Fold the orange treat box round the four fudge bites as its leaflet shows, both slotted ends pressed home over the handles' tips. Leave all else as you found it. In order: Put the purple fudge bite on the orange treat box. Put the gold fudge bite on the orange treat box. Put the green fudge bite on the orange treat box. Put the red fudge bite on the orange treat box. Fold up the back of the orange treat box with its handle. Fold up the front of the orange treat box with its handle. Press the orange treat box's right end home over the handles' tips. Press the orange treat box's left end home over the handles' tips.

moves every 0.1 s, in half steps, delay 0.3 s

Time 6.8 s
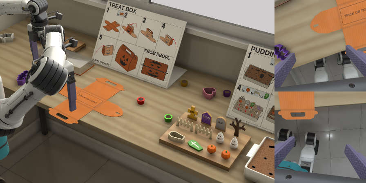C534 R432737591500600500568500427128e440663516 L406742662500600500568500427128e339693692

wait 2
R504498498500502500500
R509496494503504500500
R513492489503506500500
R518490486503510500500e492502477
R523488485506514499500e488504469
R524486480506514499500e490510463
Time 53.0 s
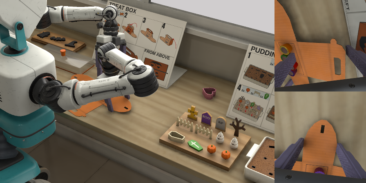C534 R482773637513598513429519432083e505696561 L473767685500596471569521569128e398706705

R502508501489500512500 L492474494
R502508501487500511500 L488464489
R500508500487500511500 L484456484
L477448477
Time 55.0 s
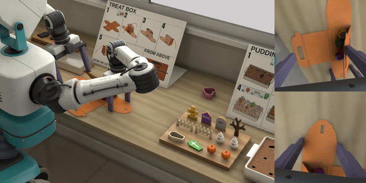C534 R482776637500600500428500430083e506696567 L438751650525597495570485570128e374680711

hold
hold
hold
hold
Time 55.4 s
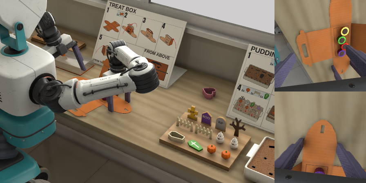C534 R482776637500600500428500430083e506696567 L434748646529596500569479569128e372674708

R502498501497500505500 L497512498
R502494501490500510500 L493530495
R502490501486500512500 L497544498
R499490502487500515500 L502552501e513512502
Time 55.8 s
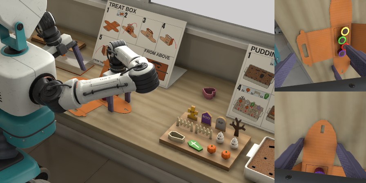C534 R482775637500600499428499430083e506696567 L434749646529596500569479569128e372674708

R499492502489500512500 L505554506e515514503
R500494500491500509500 L509552509e515520506
L509546509e513520507
L509536509e511516505
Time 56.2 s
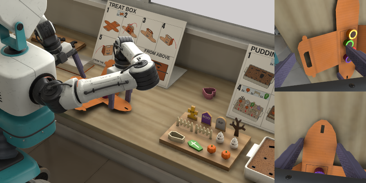C534 R482774637489599490429485431083e506696571 L433759646529596500569479569128e375677708

R501502498503502495500 L507516507
R501506498509502491500 L507498507
R500506500510500490500 L508484506
R500508500511498488500 L510474507
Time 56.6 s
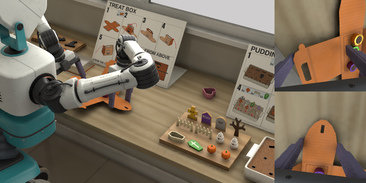C534 R483773637487598487430482431083e506696573 L435768648529596500569479569128e378681709

R498508499514498488500 L511464513
R498508499513500489500 L516456516
R498504499506500495500 L524450522
L531444529501500498500
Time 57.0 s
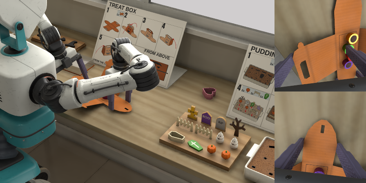C534 R483775637496600496428494431083e506696569 L437764650529596500569480569128e377681710

L538442540505500493500
R500502500500498500500 L546442545511500488500
L552450552515500486500e490480490
Re498494499 L555460554516500484500
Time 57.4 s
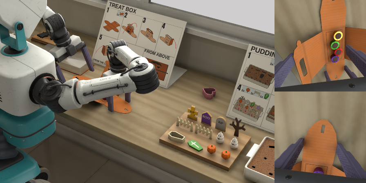C534 R483775637500600500428500431083e506697567 L443752655530596500569478569128e374679711

L555474557512500487500
L554490556509500491500
L548512549501498498500
L539528538497500505500
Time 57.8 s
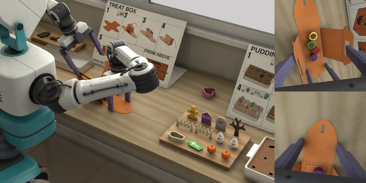C534 R483776637500600500428500431083e506696567 L453742665538592508567466566128e371676710

L529532528489500512500
L520530520482500519500
L512528511478500521500
L505528503478500521500
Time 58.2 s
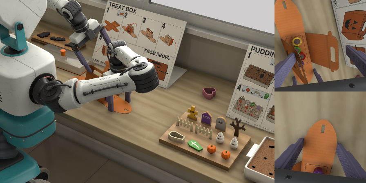C534 R483776637500600500428500430083e506696567 L464745676538592508567466566128e375680711

L502524501479500519500
L500520497482500519500
L497512498489500512500
hold
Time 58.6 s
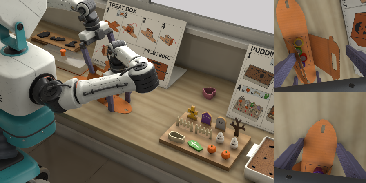C534 R483776637500600500428500430083e506696567 L466750678524597494571487570128e381689712

hold
hold
L491500491500498500460
L481500482500498500460
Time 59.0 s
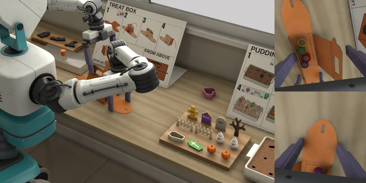C534 R483776637500600500428500430083e506696567 L466753678514598485571500570128e385693711

L473500473500500500460
L467502467
L467504464e482486504
L467500467500500500460
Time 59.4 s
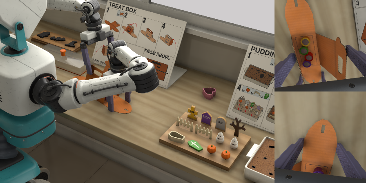C534 R483776637500600500428500430083e506696567 L463753675515598485571500571128e383692712

L473500473500500500460
L481500482500500500490
L490500490499500502490
L496500495499502502490
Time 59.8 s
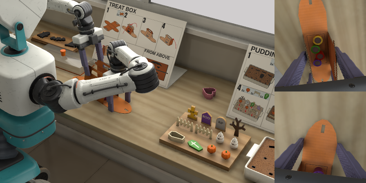C534 R483776637500600500428500430083e506696567 L456753669515598486571500571069e380689713

L500500500500502500490
L500500500500500500490
L500500500500500500479
hold
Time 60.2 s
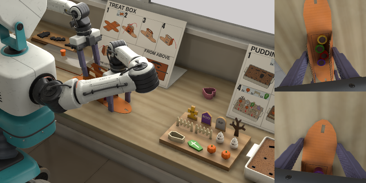C534 R483776637500600500428500430083e506696567 L454753666515598485571500570059e379688713

hold
L500500500500500500492
L500500500500500500492
hold
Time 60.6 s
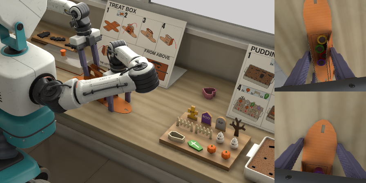C534 R483776637500600500428500430083e506696567 L454753666515598486571500570050e379688713

L500502500500500500492
L500502500500500500492
L500500500500500500492
L500500500500500500492
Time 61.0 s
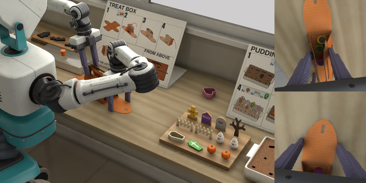C534 R483776637500600500428500430083e506696567 L454753666515598486571500570042e379688713

hold
L500500500500500500492
L500500500500500500492
hold
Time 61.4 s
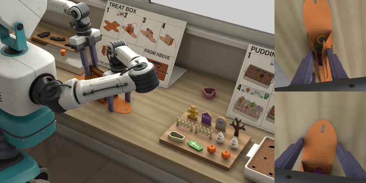C534 R483776637500600500428500430083e506696567 L454753666515598486571500570034e379689713

hold
L500500500500500500492
L502500501500500500492
L500500500500500500496
